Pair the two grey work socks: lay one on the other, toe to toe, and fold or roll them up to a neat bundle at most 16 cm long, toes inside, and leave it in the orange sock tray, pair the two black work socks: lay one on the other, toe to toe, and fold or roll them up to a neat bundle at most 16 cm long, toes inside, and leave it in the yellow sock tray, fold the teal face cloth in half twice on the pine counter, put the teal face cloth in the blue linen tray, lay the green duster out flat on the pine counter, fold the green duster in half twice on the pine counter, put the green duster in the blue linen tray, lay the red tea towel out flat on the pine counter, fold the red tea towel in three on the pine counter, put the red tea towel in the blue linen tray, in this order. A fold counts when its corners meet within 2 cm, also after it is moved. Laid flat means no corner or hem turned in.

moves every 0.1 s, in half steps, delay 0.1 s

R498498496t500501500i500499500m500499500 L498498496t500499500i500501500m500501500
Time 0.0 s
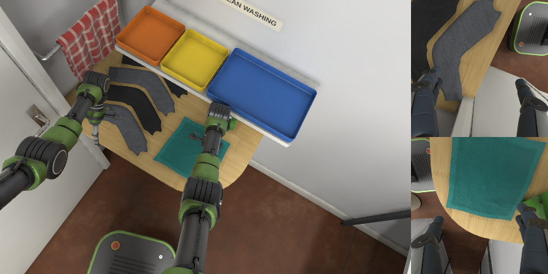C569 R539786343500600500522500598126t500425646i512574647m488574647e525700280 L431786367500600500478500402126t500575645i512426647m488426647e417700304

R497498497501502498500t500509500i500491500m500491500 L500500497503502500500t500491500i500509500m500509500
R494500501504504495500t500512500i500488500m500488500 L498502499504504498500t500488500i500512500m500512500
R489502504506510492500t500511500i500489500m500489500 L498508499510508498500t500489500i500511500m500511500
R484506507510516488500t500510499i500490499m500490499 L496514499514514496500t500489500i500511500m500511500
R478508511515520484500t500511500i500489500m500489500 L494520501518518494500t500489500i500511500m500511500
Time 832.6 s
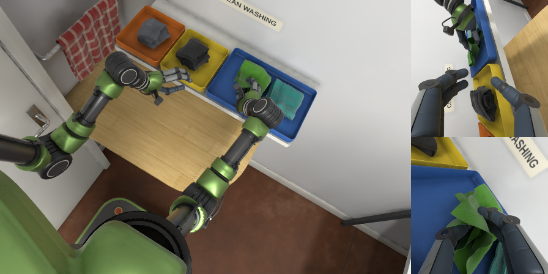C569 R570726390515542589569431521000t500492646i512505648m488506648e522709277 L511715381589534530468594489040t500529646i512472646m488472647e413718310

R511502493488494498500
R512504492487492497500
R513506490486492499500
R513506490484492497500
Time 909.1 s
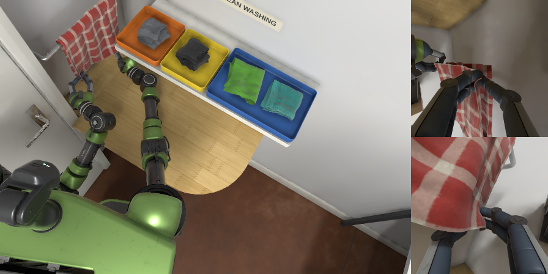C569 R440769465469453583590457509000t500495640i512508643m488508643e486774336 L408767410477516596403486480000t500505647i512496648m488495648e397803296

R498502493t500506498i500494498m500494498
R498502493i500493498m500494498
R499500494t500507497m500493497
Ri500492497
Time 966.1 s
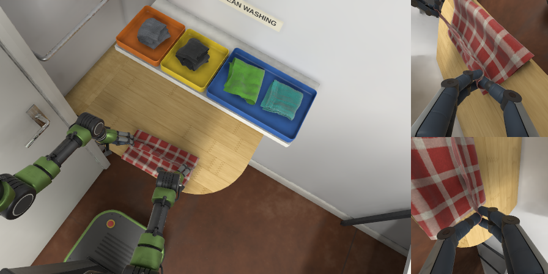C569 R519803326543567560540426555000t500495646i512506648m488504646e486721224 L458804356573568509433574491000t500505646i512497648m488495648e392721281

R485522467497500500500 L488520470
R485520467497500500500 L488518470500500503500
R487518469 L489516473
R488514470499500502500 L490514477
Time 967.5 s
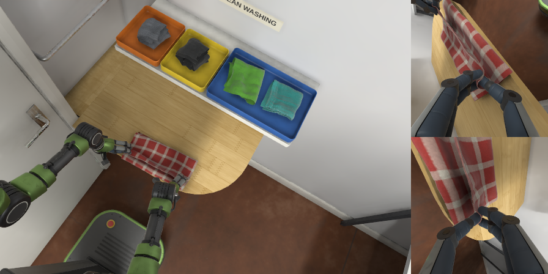C569 R515809317542570559540428557000t500495646i512506648m488504646e485721217 L455809348571569509431572491000t500505646i512497648m488495648e390721276

R495504491 L496504489500496500500
R493506489500496500500 L494504485
R493506489500494500500 L493506484502496501500
R494506488500494500500 L493506484502496501500
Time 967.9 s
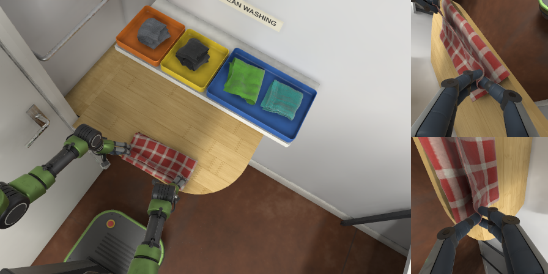C569 R514810316541570559539428557000t500495646i512506648m488504646e485721217 L454810347571570510431572490000t500505646i512497648m488495648e389721275

R494506488500494500500 L493506484500496500500
R494506488500494500500 L493506487501496498500
R493506489 L493506487501496498500
R495506491500496500500 L493504489500496500500
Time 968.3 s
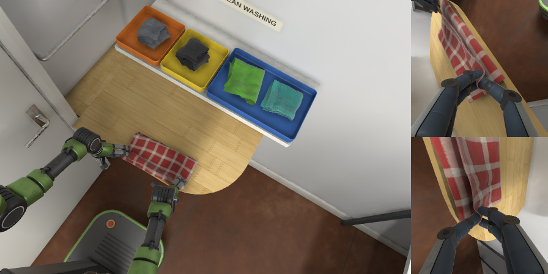C569 R513811314539570561537428559000t500495646i512506648m488504646e485720215 L453811345571569512432572489000t500505646i512497648m488495648e388721273

R496504492 L495502491
hold
R498500496 L498500496
L500500497
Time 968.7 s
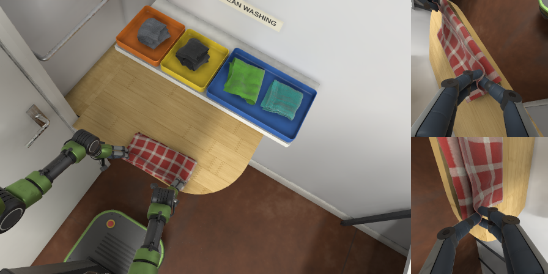C569 R513812313538570561537428559000t500495646i512506648m488504646e485720214 L453812344571570513432572487000t500505646i512497648m488495648e387721272

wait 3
R500496500t500515492i500484492m500490495 L501496498t500484491i500513493m500514493
R502496501t500508495i500491495m500495497 Lt500491495i500507496m500508496
R502494501t500495499i500503498m500506500 L503494500t500505499i500494499m500496499
R502494501t500496500i500501498m500503500 L503494500t500503500i500496499m500499499
R502494501t500488501i500510499m500511501 L503492500t500512500i500487499m500490499
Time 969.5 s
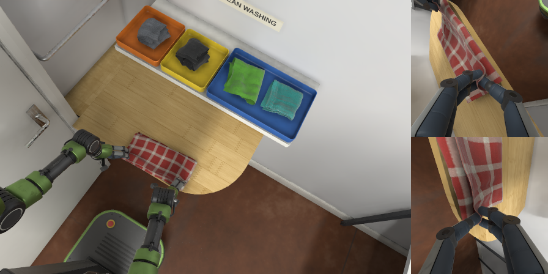C569 R513811314538570561537428559000t500493645i512507647m488506646e485720215 L453811344571570513432572487000t500507645i512495647m488493647e387721272

R503494503t500493501i500506500m500506501 L503492500t500506500i500493500m500495500
R503494503t500491500i500509500m500509500 L503492500t500509500i500490500m500491500
R503492503t500497500i500504500m500503500 L503494500t500503500i500496500m500496500
R503492500500498500500t500495500i500506500m500506500 L503494500501498498500t500506500i500494500m500493500
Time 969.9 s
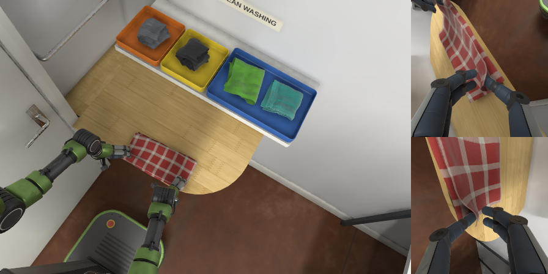C569 R514811314538570561537428559014t500483646i512515646m488515647e485720215 L454810344571570513431572487014t500516645i512485646m488486646e387721272

R503492500500496500500m500504500 L501494498501496498500
R503494497500494500500t500495500i500505500m500506500 L500494497500494500500t500505500i500495500m500494500
R501494496501494498500m500503500 L498494496500494500500t500504500i500496500
R501494493501492498500t500495500i500505500m500505500 L494494495500494500500t500505500i500495500m500495500
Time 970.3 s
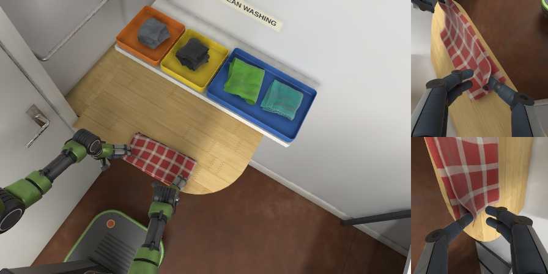C569 R514810315537570561536428560023t500479646i512519647m488519647e485720215 L454810344571569514432572486023t500521645i512481646m488480646e387720272

R501494493 L491494495500492500500i500496500
R500496490500492500500t500496500i500505500m500505500 L491494495500492500500t500504500i500496500m500496500
R500496490500492500500i500503500 L491496495500492500500
R499498489 L489498494500492500500
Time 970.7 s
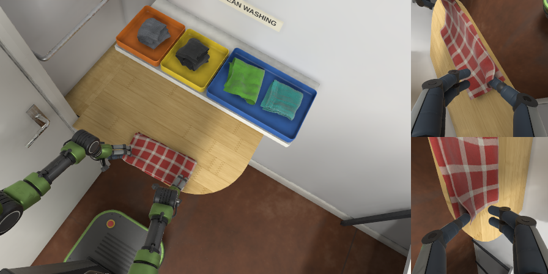C569 R514809314535569563533428561032t500474646i512524647m488524647e484720213 L453809344570569517432572484033t500526646i512476646m488475647e386720270

R499498486500494500500 L487500494500490500500
R497500485500494500500 L485500493500490500500
R498500483500494500500t500497500i500503500m500502500 L485500493500490500500t500502500i500497500m500498500
R498500483500494500500 L485500493500490500500
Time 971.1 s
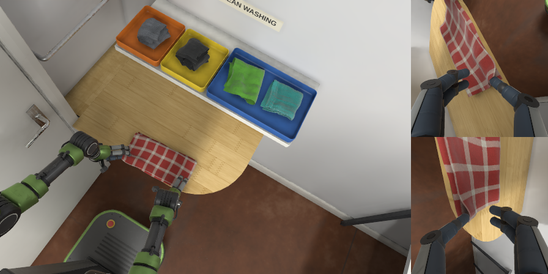C569 R514809312532570564531428562036t500473646i512526647m488526647e483720211 L451809343569570520433572480036t500527646i512474646m488474647e385720268

R497498485500494500500t500498500i500502500 L485498493500490500500i500498500m500498500
R498500483500494500500 L485500493500490500500
R497500482500494500500 L484500492500490500500
R498502480500494500500 L482502490500490500500
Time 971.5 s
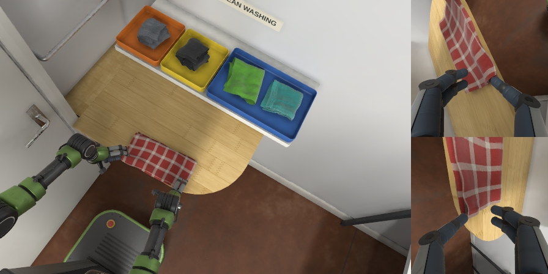C569 R514809309530570565529428563041t500470646i512528647m488528647e482720209 L449809342568570524435572476040t500529646i512472646m488472647e383720266

R496502479500494500500t500498500i500502500m500502500 L480502489500490500500t500502500i500498500m500498500
R496502479500492500500 L482502490501490498500
R498500480 L484500492501490498500t500502500m500498500
R499500486 L488500493500492500500
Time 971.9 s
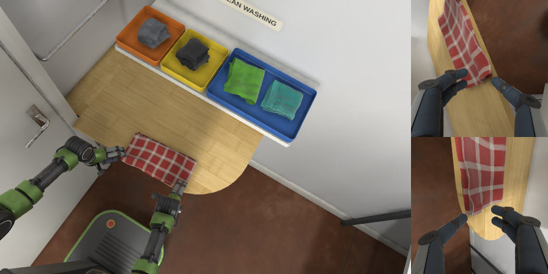C569 R513809307527570566526428564043t500469646i512530647m488530647e481719206 L446809341566569528436572473043t500531646i512470646m488470647e382719263

hold
hold
hold
L500498500
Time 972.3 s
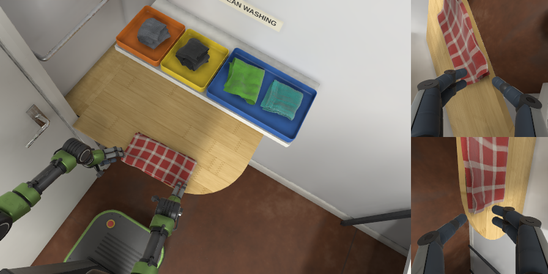C569 R513809305527570567526428565044t500469646i512530647m488530647e481719206 L445809340565570530437572471045t500531646i512470646m488470647e381719262

hold
Rt500497500i500503500m500503500 Lt500502500i500497500m500498500
R496500499 L503500497502494501500
R490502500t500497500i500503500m500503500 L505502494502488501500t500504500i500496500m500496500
R487504500499500502500t500497500i500503500m500503500 L508504494500482503500i500497500
R486504501t500497500i500504500m500504500 L509504492499480502500t500504500i500497500m500496500
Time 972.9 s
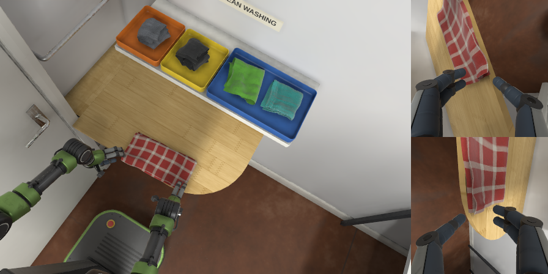C569 R513810305527570566526428565050t500466646i512533647m488533647e481719206 L445809340564570532437572469050t500534646i512467646m488467647e380719262

R486504501496502502500t500496500i500504500m500504500 L511504493499478502500t500504500i500497500m500496500
R485504503m500504500 L512504492499478502500t500504500i500496500m500496500
R485506503t500496500i500504500m500504500 L512504492497478503500t500504500i500496500m500496500
R485506503497502500500i500504500m500504500 L512506492497480503500t500504500i500496500m500496500
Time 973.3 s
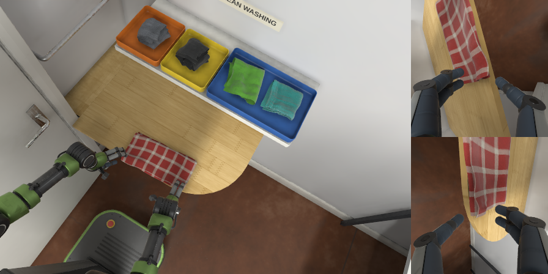C569 R511810306527571565527429566057t500462646i512536647m488536647e482719206 L447810340560571538440571462057t500538646i512464646m488463647e379719262

R486506504t500496500i500505500m500504500 L512506492497480503500t500504500i500496500m500496500
R488508506496502502500t500496500m500504500 L515508491499480502500t500503500i500496500m500496500
R488510506t500495500i500504500m500504500 L515510491499480502500t500503500i500496500m500496500
R488512508i500504500m500504500 L515512491499480502500t500504500i500496500m500496500
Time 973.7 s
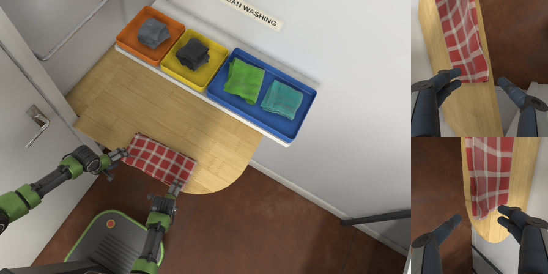C569 R509812306527572564527431566066t500458646i512541647m488541647e483719207 L449811339554572544444569455066t500542646i512459646m488459647e379719264

R490514510497502503500t500496500i500504500m500504500 L516514493497480503500t500504500i500496500m500496500
R491516511t500496500i500504500m500504500 L516516493497478503500t500504500i500496500m500496500
R491518511496502502500t500496500i500504500m500504500 L518518491496478502500t500504500i500496500m500496500
R491518511 L518518491496480502500
